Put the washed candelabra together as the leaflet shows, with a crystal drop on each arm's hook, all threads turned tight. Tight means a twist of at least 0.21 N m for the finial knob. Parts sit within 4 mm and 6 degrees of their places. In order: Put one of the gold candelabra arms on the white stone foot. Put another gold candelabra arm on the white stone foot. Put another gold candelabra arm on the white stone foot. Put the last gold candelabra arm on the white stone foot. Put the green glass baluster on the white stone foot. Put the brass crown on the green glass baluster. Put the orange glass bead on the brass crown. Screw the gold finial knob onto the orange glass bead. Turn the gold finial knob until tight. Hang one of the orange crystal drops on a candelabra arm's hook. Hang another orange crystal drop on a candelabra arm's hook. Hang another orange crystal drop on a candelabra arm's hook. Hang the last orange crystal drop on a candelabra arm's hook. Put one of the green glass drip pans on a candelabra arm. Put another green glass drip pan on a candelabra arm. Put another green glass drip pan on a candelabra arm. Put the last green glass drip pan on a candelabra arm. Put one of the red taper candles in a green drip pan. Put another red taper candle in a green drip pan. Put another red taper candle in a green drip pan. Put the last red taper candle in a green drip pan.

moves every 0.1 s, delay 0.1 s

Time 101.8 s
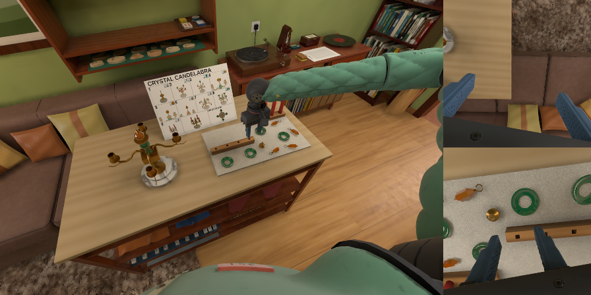C551 R532644388502600500411502454045e630545345 L319537322500600500401500484110e300504193 E491550

R523523505500487501500
R520523505500489501500
R514522504500492500500
R507519502500496500500
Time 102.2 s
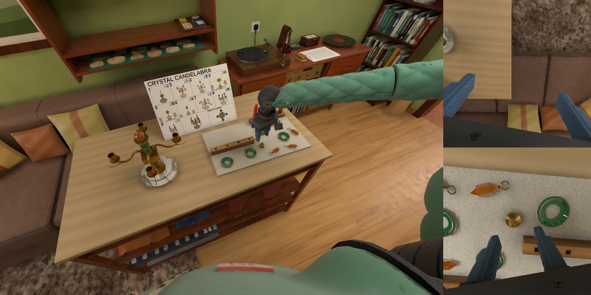C551 R542654391501600500421501438045e637549340 L319537322500600500401500484110e300504193 E491550

R502512500500498500500
hold
hold
hold
hold
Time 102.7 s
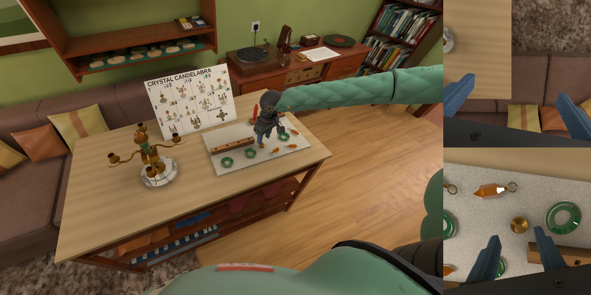C551 R543657391501600500423501436045e638551339 L319537322500600500401500484110e300504193 E491550

R497501499
R496500498
hold
hold
R498501499
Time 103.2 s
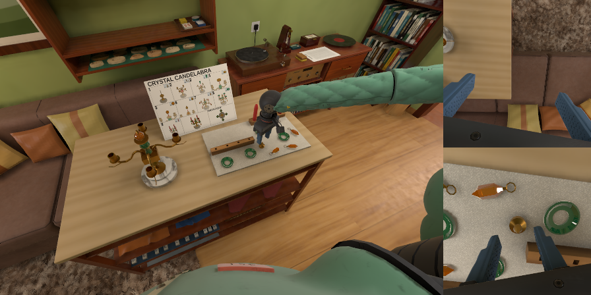C551 R543657391501600500423501436045e638551339 L319537322500600500401500484110e300504193 E491550

hold
R498505499
R498513499
R498521499
R498525499e511511489
